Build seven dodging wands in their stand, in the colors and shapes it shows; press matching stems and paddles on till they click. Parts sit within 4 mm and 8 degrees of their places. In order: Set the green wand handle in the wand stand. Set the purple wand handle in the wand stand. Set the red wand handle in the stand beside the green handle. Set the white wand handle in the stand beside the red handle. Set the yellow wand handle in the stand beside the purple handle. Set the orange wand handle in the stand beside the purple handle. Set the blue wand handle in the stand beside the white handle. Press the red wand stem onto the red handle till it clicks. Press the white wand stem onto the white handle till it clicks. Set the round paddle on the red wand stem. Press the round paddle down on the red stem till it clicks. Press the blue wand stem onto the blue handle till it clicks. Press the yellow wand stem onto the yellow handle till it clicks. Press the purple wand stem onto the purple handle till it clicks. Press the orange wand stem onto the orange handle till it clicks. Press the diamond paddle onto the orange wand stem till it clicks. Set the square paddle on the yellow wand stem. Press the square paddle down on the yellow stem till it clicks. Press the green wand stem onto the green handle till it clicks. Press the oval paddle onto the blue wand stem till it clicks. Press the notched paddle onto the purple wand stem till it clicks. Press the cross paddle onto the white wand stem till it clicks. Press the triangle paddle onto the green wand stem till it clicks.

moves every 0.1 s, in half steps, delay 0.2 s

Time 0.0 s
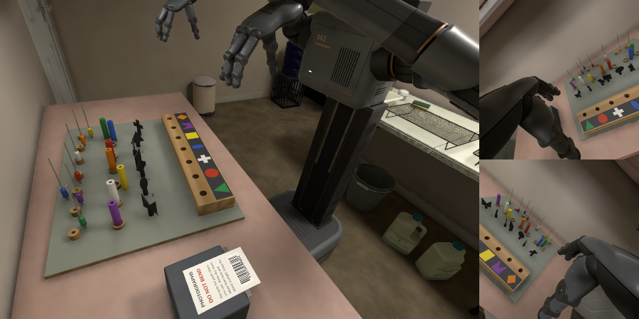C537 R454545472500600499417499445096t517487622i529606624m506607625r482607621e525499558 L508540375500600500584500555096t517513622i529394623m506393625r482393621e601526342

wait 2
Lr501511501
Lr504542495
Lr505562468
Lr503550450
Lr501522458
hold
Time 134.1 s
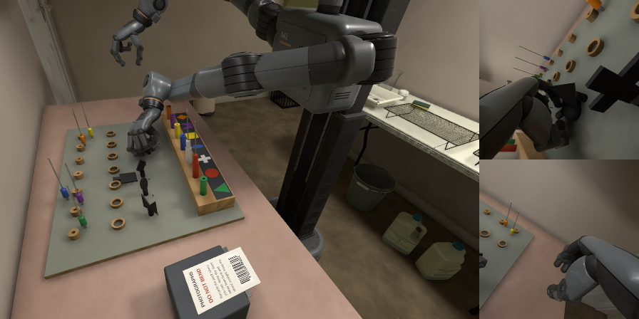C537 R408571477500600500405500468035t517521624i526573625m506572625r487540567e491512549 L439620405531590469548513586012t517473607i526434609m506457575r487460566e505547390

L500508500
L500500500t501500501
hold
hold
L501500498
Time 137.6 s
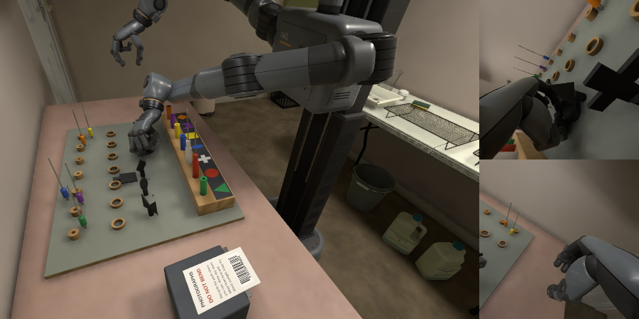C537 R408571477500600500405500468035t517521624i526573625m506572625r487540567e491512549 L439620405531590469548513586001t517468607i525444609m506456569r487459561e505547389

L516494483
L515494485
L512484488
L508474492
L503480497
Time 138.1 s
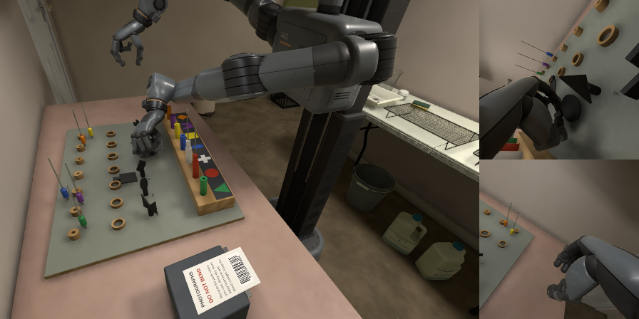C537 R408571477500600500405500468035t517521624i526573625m506572625r487540567e491512549 L443619401531590469548513586001t517468607i525444609m506456569r487459561e505545382

hold
L500498500t500498500
hold
L500496500
L500476500502502501500e495472496
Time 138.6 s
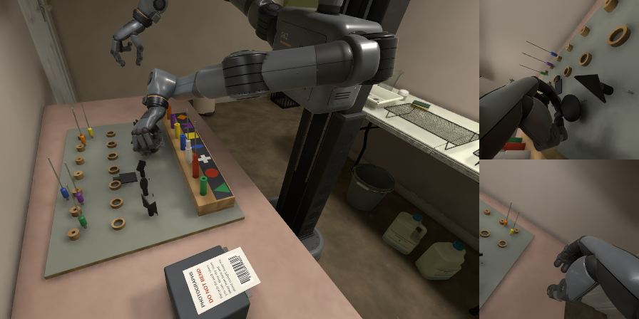C537 R408571477500600500405500468035t517521624i526573625m506572625r487540567e491512549 L444615400531590469548513586001t517468607i525444609m506456569r487459561e505543379

L500454500503506503500e499446482
L503450499508514508500e507446459
L505458498512522512500e514452443
L507462494516526513500
L509460495518528514500i500503498
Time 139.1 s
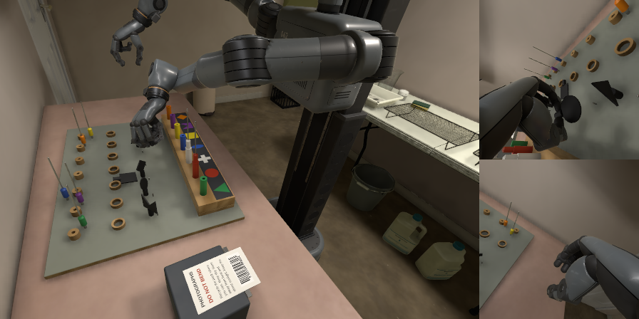C537 R407571477500600500405500468035t517521624i526573625m506572625r487540567e491511549 L444607400527591470553512584001t517468608i525444609m506456569r487459561e505534375

L509460495520530515500t501497499m500499499r500500499
L509460495520530513500i500504498m500499498r500500498
L509462493519528511500t501496498m500500497r500499498e542488433
L508462492520528509500t501495498i500504498m500500497r500499498
L509464489521528507500m500500497r500499498
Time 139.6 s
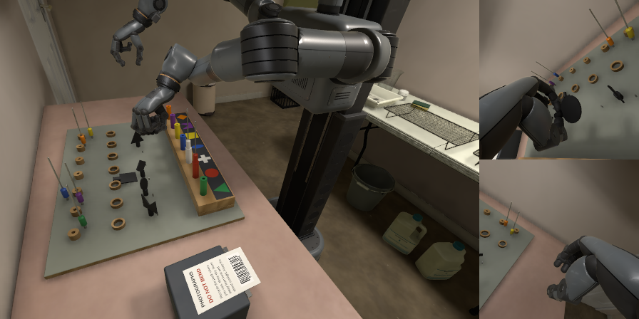C537 R408571477500600500405500468035t517521624i526573625m506572625r487540567e491512549 L445597399507598481572508569001t517468608i525445609m506456568r487459560e514525356

L511464490523528508500i500505498r500499498
L511464490523530508500
L512466488522530505500
L514466487523528503500
L514468487523528501500i500504498
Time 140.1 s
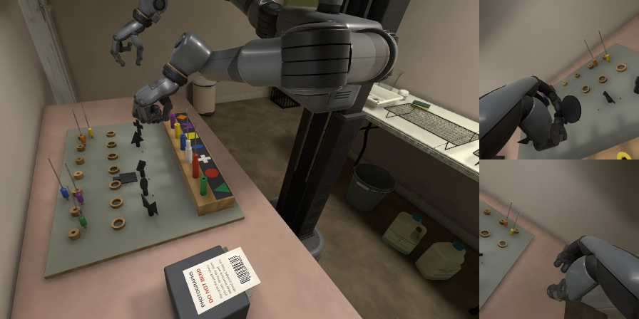C537 R408571477500600500405500468035t517521624i526573625m506572625r487540567e491511549 L448587398497600501588502548000t517467607i525445609m506456564r486457557e528522339

L515468485524530500500t501497499i500503498m500500501r500501501
L515468485524530500500i500502499m500500502r500501502
L515470485523528497500m500500503r500501503
L516470483523528497500
L517470481524528495500m500500502
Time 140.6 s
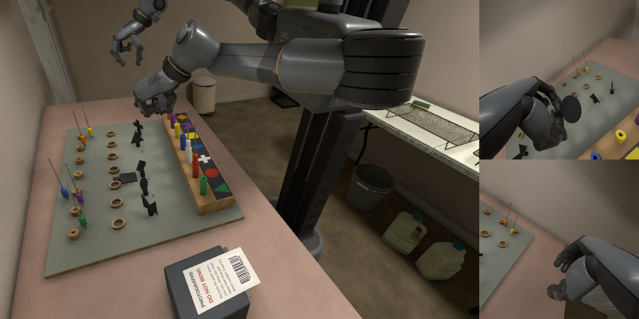C537 R408571477500600500405500468035t517521624i526573625m506572625r487540567e491511549 L452578395499597523598496521001t517467607i525445609m506456565r487458558e545520328

L519472482522528494500
L519474482520530493500i500503498
L519476482521530492500i500504498
L521478483522530490500t501496499m500500499r500500499
L523480482521530487500i500505498m500500498
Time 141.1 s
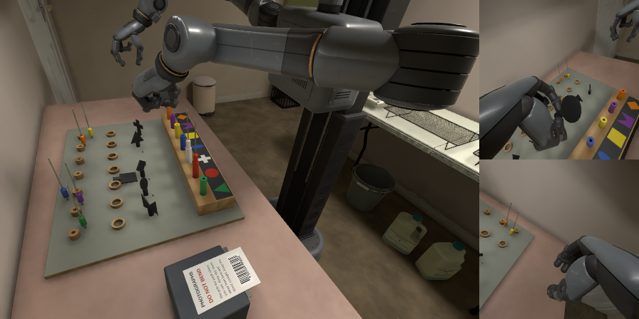C537 R408571477500600500405500468035t517521624i526573625m506572625r487540567e491511549 L457570391511590541599491494001t517467607i525445609m506456568r487458560e555518325

L523480482519530486500t501495498i500505497m500500497r500499498
L523482482519530486500r500499498
L525484482519530486500m500499498r500499498
L526486481518530484500
L526488481516530483500e473512508
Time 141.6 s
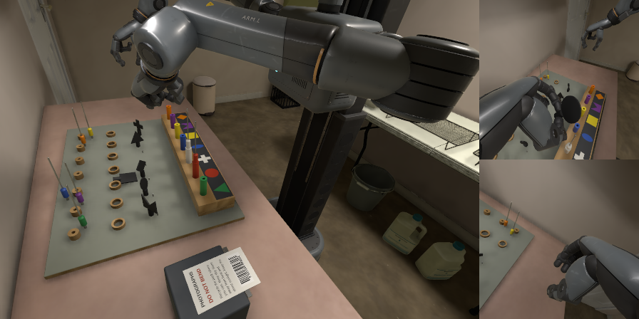C537 R408571476500600500405500468035t517521624i526573625m506572625r487540567e491511549 L463564386533579551592484465000t517467607i525446609m506456565r487457558e555522324

L524490480516530483500e467512510
L526492481514530482500e469514511
L526496481513530480500e466512514
L525498482511530479500e465516515
L524500484511530479500e462520516
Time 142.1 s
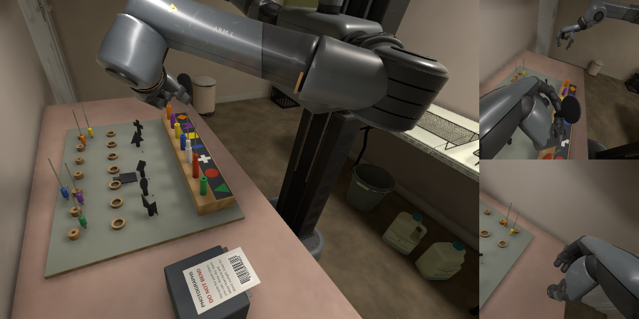C537 R408571477500600500405500468035t517521624i526573625m506572625r487540567e491511549 L471560381558564550576479438001t517467607i525446609m506455564r486457557e549526326

L522506485509530480500e459516519
L519508486507530479500
L517512490507528479500
L515516491506524481500
L511524494503516488500t502496499i500503499
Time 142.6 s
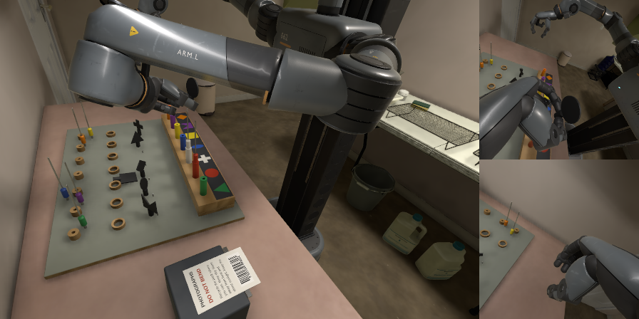C537 R408571476500600500405500468035t517521624i526573625m506572625r487540567e491512549 L478560376581546536551474418001t517467607i525446609m506455564r486457557e539530330

L505528498501510494500t502497499i500502499m500501502r500501501
L503520499m500501503r500501502
Lt501497499m500501503r500501503
L500500500
hold
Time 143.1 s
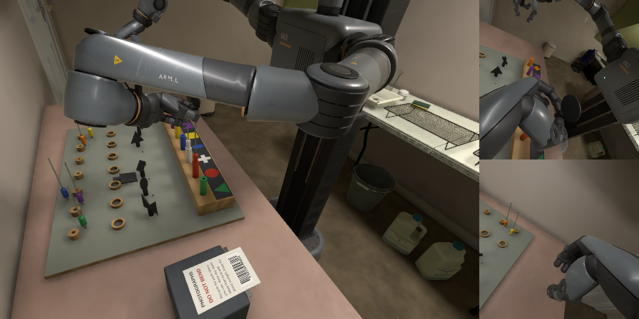C537 R408571477500600500405500468035t517521624i526573625m506572625r487540567e491512549 L481565374590537525537472411001t517468608i525445609m506456566r487458558e533534334

hold
L499504502
L499508502497500501500
L497512501497500503500
L497510501497502503500
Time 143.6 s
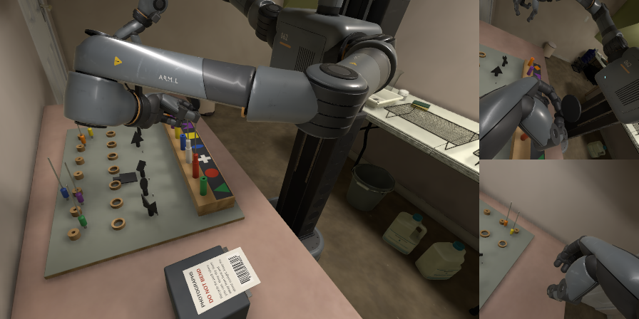C537 R408571477500600500405500468035t517521624i526573625m506572625r487540567e491512549 L481566374589537525537472411001t517468608i525445609m506456567r487458560e533535334

L499510502497502501500
L500512500
L500512500
L500510500
L500510500
